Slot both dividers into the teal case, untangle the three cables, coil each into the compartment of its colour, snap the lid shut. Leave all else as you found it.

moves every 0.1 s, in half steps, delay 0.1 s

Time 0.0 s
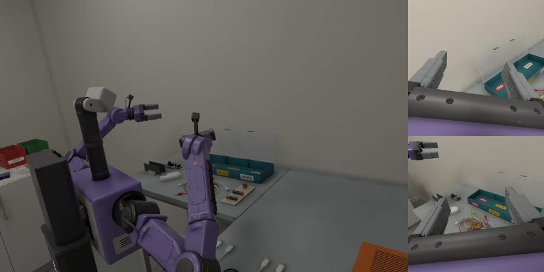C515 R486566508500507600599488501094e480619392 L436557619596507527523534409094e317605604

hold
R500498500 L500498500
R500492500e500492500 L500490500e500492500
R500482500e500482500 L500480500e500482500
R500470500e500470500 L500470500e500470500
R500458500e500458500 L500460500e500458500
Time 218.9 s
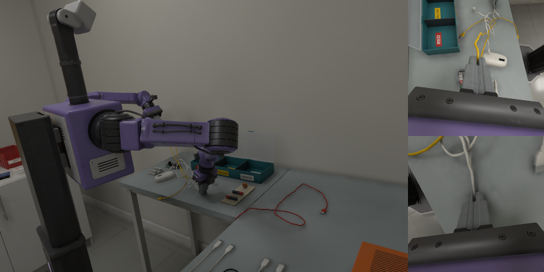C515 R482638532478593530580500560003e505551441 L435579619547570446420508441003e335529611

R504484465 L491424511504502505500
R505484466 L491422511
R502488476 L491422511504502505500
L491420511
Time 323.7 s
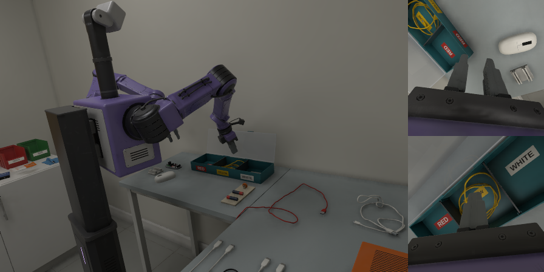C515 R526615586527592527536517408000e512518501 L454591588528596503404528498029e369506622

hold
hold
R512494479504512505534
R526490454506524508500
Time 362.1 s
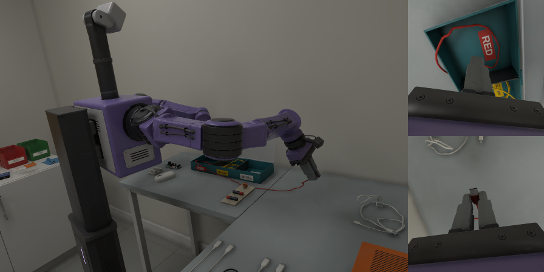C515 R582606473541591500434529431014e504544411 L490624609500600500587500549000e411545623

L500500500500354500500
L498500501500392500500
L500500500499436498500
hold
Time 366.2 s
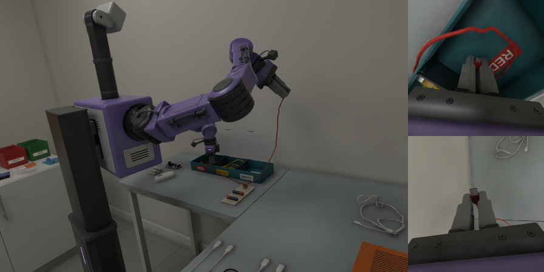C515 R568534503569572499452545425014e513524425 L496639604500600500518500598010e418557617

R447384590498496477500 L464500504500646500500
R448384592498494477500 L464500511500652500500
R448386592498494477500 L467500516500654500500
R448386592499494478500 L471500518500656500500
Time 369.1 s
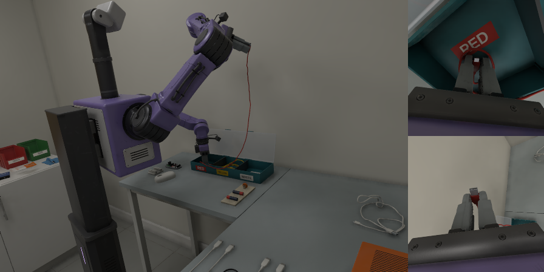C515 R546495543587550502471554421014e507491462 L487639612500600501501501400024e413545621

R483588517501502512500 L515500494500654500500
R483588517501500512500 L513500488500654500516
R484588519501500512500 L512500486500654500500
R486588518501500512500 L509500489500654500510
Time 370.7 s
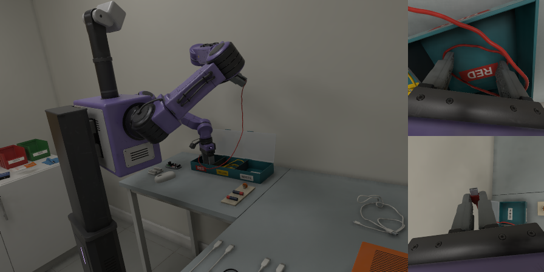C515 R540527550579561502462551423014e515501467 L491639610500600501460499592072e419542618

hold
hold
hold
hold
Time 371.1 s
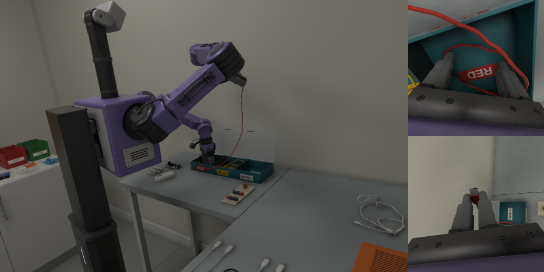C515 R540527550579561502462551423014e515501467 L491639610500600501460499592072e419542618

hold
hold
L497498500497482500476
L497498500497462500490
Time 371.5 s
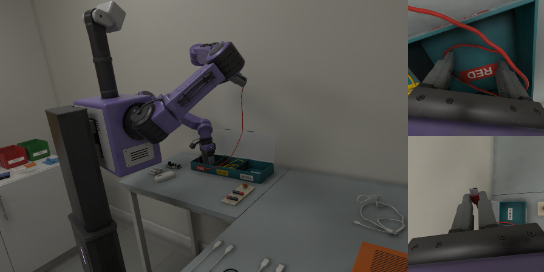C515 R540527550579561502462551423014e515501467 L491639610500600501460499592072e419542618

L497498500497450500479
L499498498500446500471
L499496498500446500500
L499490498500444500473
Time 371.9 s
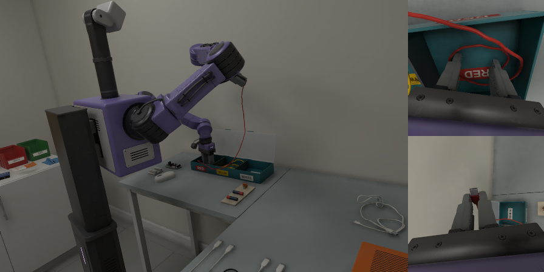C515 R540527550579561502462551423014e515501467 L491639610500600500442500581043e418542618

L500474500500424500500
L500454500500402500484
L500436500500380500500
L498426501500368500500
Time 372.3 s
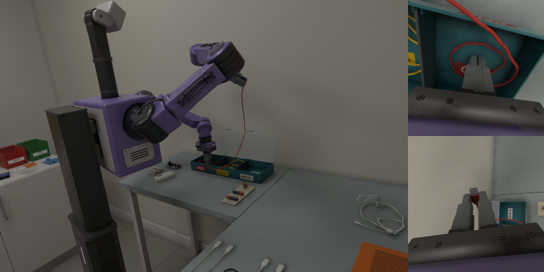C515 R540527550579561502462551423014e515501467 L491636610500600500416500554000e418541619

L495428496498358501500
L495436494498352501500
L495456494498348501500
L496476495498346501500
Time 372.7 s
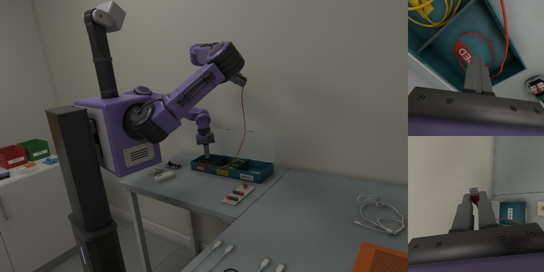C515 R540527550579561502462551423014e515501467 L491625610500600500401500484000e415535620

L498490497500346500500
L499496498500346500500
L500498500501346502500e495514504
L500500500500346503500
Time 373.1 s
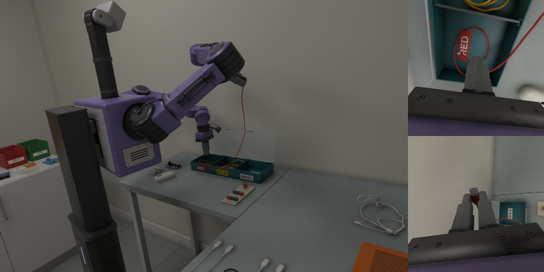C515 R540527550579561502462551423014e515501467 L490622609500600500444500417000e413534621

L500500500498346501500
L500500500500346500500
L496500498500346500500
L496500495500346500500
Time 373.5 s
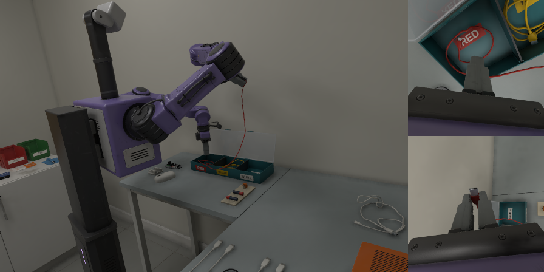C515 R540527550579561502462551422014e515502467 L490622609500600499523499403000e413537622

L498500497500346500500
L501500502501346502500
L502500503501346502500
L502500503500346500500
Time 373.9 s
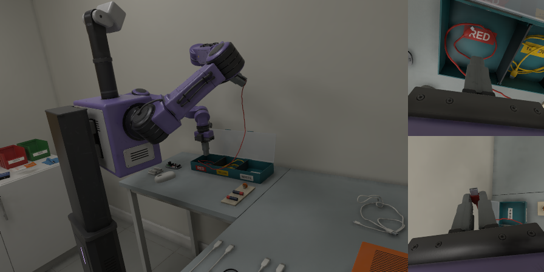C515 R540527550579561502462551423014e515502468 L490622609500600500587500451000e412538622

L500500500500346500500
L500500500500346500500
L499500498498346501500
L500500500500346500500
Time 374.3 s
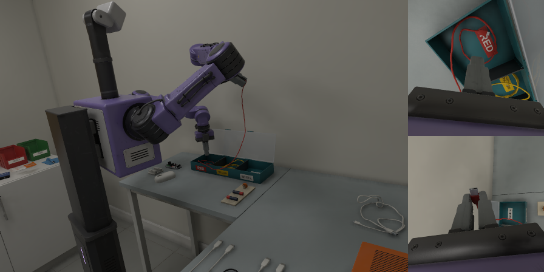C515 R540527550579561502462551423014e515502468 L490622609500600500595500530000e412540623

L500500500500346500500
L500500500500354500500
L500500500500392500500
L498500501500436500500
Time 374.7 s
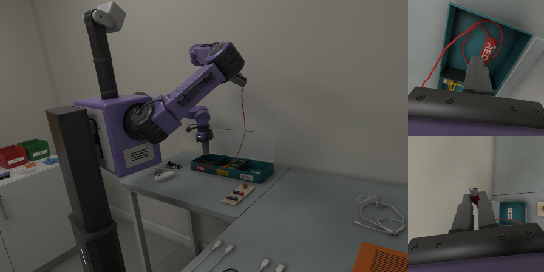C515 R540527550579561502462551423014e515502468 L490622609500600500544500590000e411543623

hold
L500500500
hold
hold
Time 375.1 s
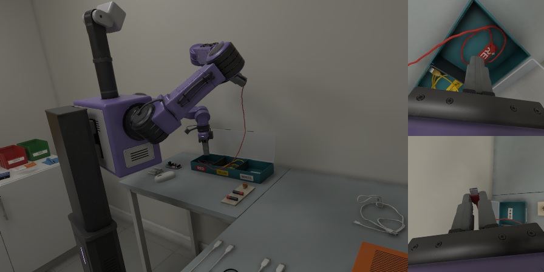C515 R540527550579561502462551423014e515502468 L490622609500600500517500598000e411544623

L502522503
L505544504498500501500
L506564505
L505574504
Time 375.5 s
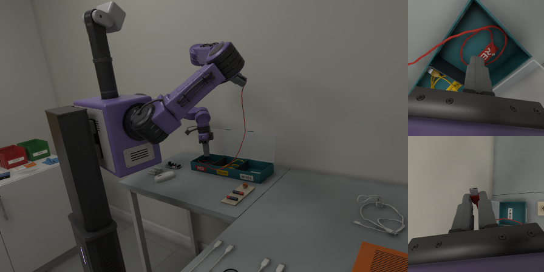C515 R540527550579561502462551423014e515502468 L490625610500600500517500599000e411545623

L502574503
L500568500
L500548500
hold
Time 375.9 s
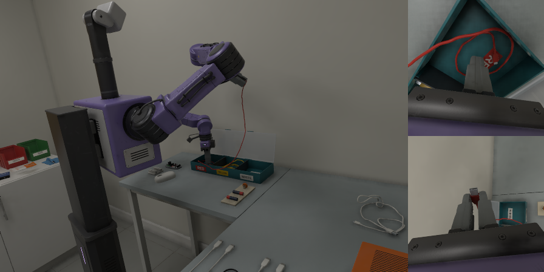C515 R540527550579561502462551423014e515502468 L491636610499600499517501599000e413551621

hold
hold
hold
hold
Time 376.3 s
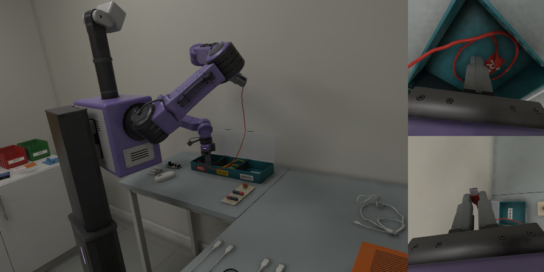C515 R540527550579561502462551423014e515502468 L491639610500600499517501599000e414553620

L500500500500506500528
L500500500500516500540
L498500501500550500537
R500504500500500503500 L497500502500586500522
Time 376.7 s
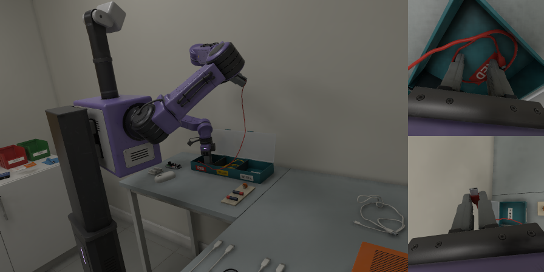C515 R540527550579561502462551423014e515502468 L491639610500600499522501598052e414553620

R498520501501500504500 L495500504500618500500
R496538501501500509500 L494500502500636500503
R494554502503498510500 L493500500499644498500
R494562502502498513500 L492498499499648498503
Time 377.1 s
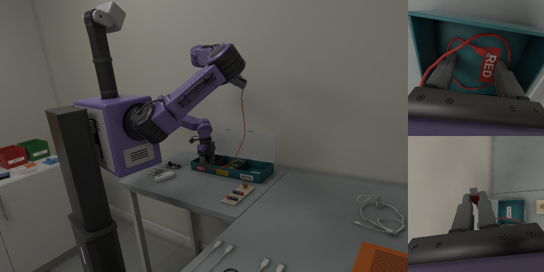C515 R540530550577563502461550423014e516503468 L490639611499600500573501568065e414551620

R492564503503498515500 L490498497499650498500
R492564503503500515500 L490500493500652500500
R491564501503500515500 L489500488500652500500
R491564501505500514500 L489500485500652500500
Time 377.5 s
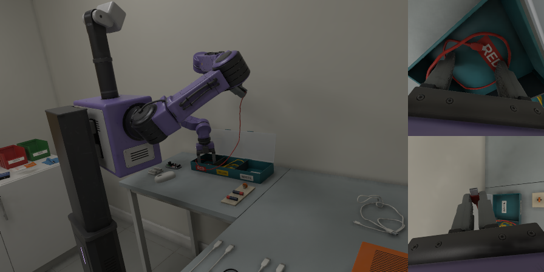C515 R539540551572569504458548423014e519508467 L489639610500600499600500495068e414549621

R494564502504498512500 L495500489499652498500
R494564502504500512500 L499498496499652498504
R494566502502500513500 L506500501499652498500
R492564503503500515500 L511500505500652500500
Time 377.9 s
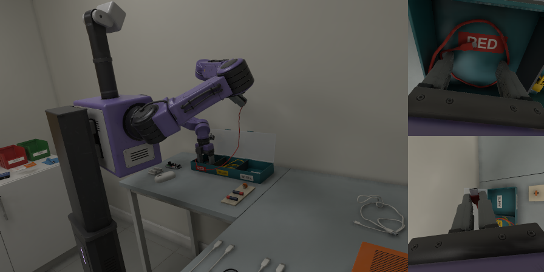C515 R538550551568573505455547424014e521514467 L488639608500600499565500424072e414546621

R492564503503498515500 L513500508500652500500
R492564503505498514500 L514498509500652500500
R493564500504500512500 L510500507499652498500
R491564501502500513500 L509500506499652498500
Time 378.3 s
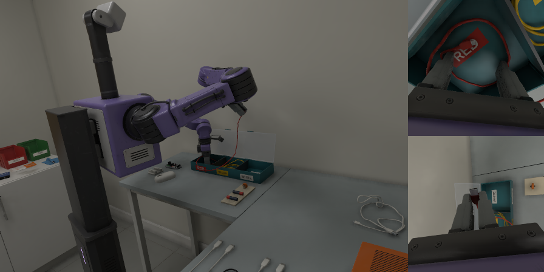C515 R537560551562578507452545425014e524520466 L490639610499600500490500401072e417545620

R491564501502500513500 L507500503499652498500
R492564503503498515500 L504500502500652500500
R492564503505498514500 L501500502500650500500
R492564503505498514500 L501500502500650500500
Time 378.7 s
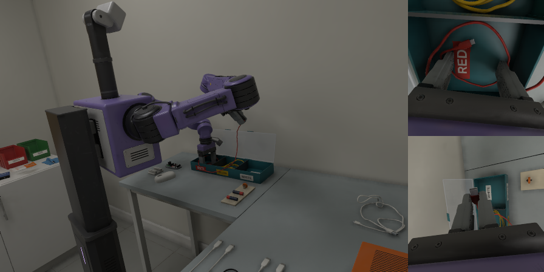C515 R535570552556582508449543425014e525526466 L491639610500600500421499439072e418544619

R491564501503500515500 L503498500499652498500
R491564501502500513500 L501498502499652498500
R491562501502500513500 L501500502500652500500
R492560503504500512500 L501500502500652500500
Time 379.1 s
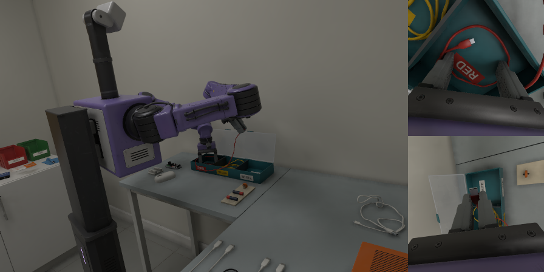C515 R534580552550586510446540426014e526532465 L491639610500600500401500515072e418543618

R494544502 L500500500500652500500
R497526500502500506500 L500500500500644500500
L500500500500606500500
L500500500500562500500
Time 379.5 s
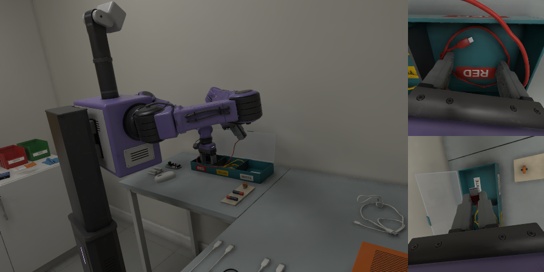C515 R534587552546588511444539427014e527536464 L491639610500600500441500581072e419543618

L500500500500528500500
hold
R500500500
hold
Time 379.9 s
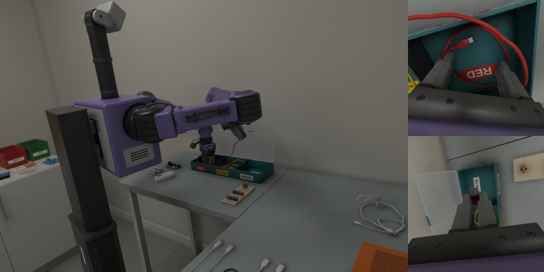C515 R534587552545588511444538427014e527536464 L491639610500600500457500591072e419542618

hold
R500506500501498502500 L497498500500480500490
R499514498 L496498498500462500490
R499520498501498504500 L496498498500448500490
R499522498501500504500 L497498500500446500460
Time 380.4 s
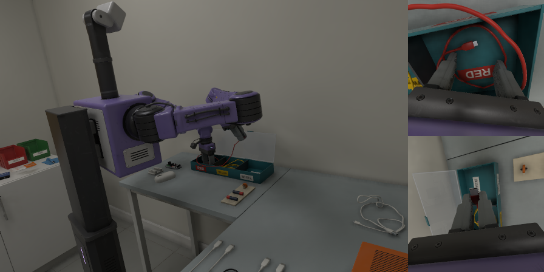C515 R533588552545589512444538426014e527537464 L491639610500600500448500585062e419542618

R499524498502500506500 L498496501500446500460
R499524498 L500492500500444500485
R499524496502500506500 L500474500500424500500
R500524497504498505500 L500454500500402500484
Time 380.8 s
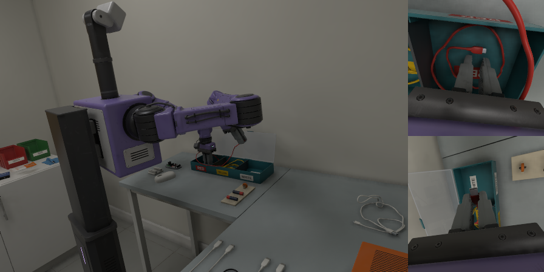C515 R533592552542590513443537426014e527539463 L491639610500600500425500566016e418542618

R500524497504498505500 L500436500500380500500
R498524497504498505500 L499426498500368500500
R499522498502500506500 L496426495500358500500
R499522498 L494432492500352500500
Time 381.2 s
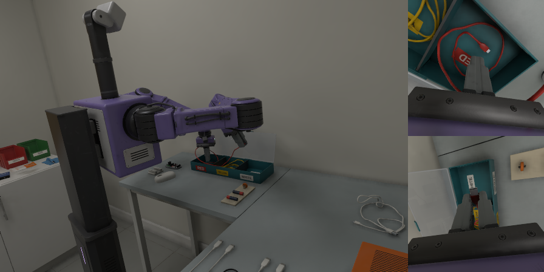C515 R533596552540591514443537427014e527541461 L491629610500600500401500510000e416538620

L494452492500348500500
R499510498 L496472495500346500500
L499490498500346500500
L498496501498346501500
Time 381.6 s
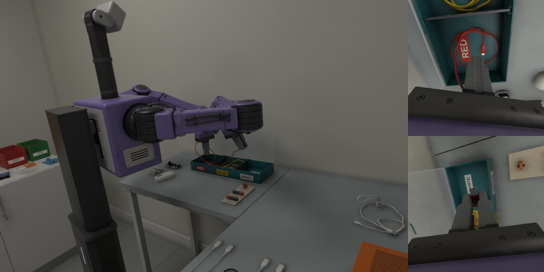C515 R533598551538591514442536427014e527543461 L490622609500600500424500435000e414534621

R500500500 L500500500498346501500
L500500500500346500500
L500500500500346500500
L500500500500346500500
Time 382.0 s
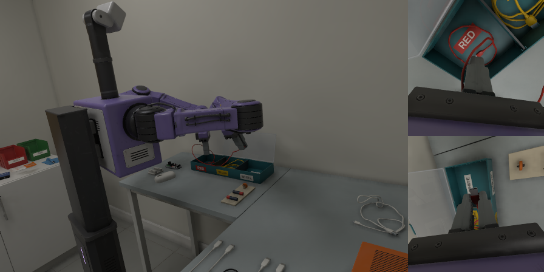C515 R533598551538591514442536427014e527543461 L490622609500600500496500400000e413535621

L498500497500346500500
L496500495500346500500
L498500497501346502500
L500500500500346500500
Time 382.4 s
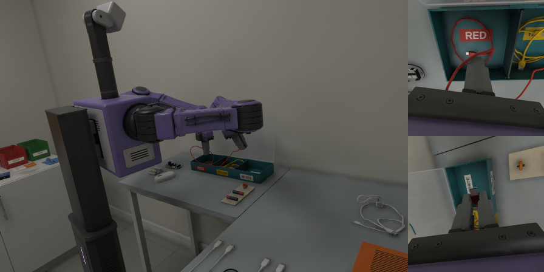C515 R533598551538591514442536427014e527543461 L490622609500600500570500429000e413536622

L502500503500346500500
L502500503500354500500
L500500503500392500500
L498500501500436500500
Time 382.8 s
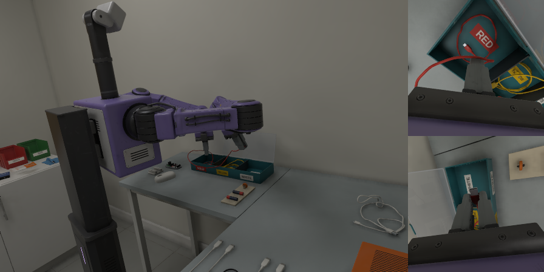C515 R533598551538591514442536427014e527543461 L490622609500600500600500501000e412537622

hold
hold
hold
hold
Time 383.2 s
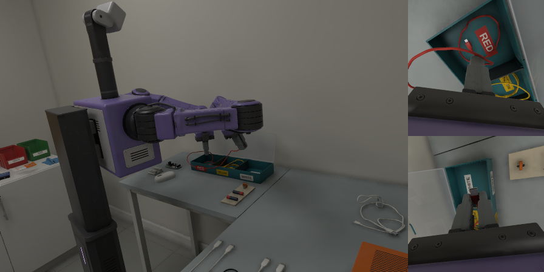C515 R533598551538591514442536427014e527543461 L490622609500600500598500520000e412538622

hold
R511518485501502504500
R524538468502506506500
R537560449501508509500
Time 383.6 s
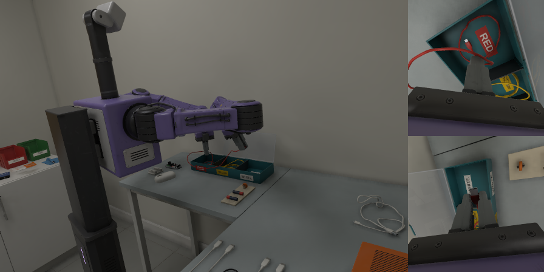C515 R534599551537592514441535427014e527543461 L490622609500600500598500520000e412538622

R546574437503512510500e490538435 L503502500
R551582431502512513500 L503522510
R553584430502514513500 L504544522
R549580435501512512500 L502566526
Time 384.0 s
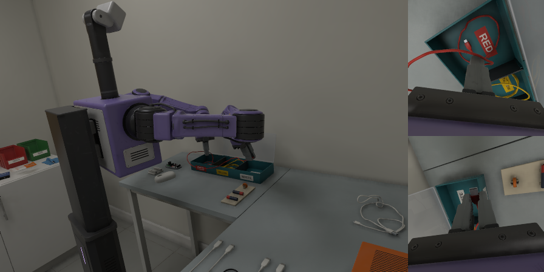C515 R541611541533594514435533431014e526548452 L490623610500600500598500520000e412538622

R542568442503512510500 L502574520
R528546460 L501576512
L500570503
L498552501
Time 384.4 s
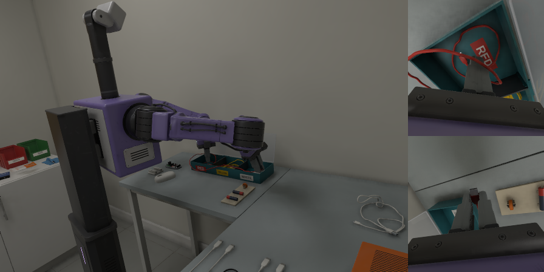C515 R547621533528595513430530436014e524552444 L491634613500600500598500520000e414544621

L498530501500500500500
hold
R500500500
hold
